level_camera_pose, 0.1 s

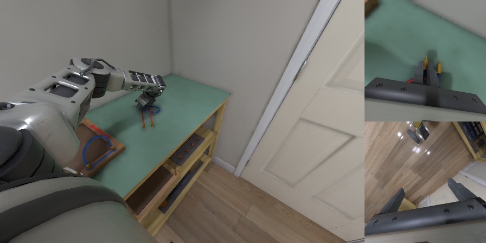R 388 244 -41, 0 100 0, -34 0 94, 110. L -237 431 622, -61 74 27, 40 0 92, 11. Base. Head 35 41. Camera 1298, 0 66 75, 100 0 0
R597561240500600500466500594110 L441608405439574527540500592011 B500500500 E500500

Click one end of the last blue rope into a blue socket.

L441601405441576526541501591000
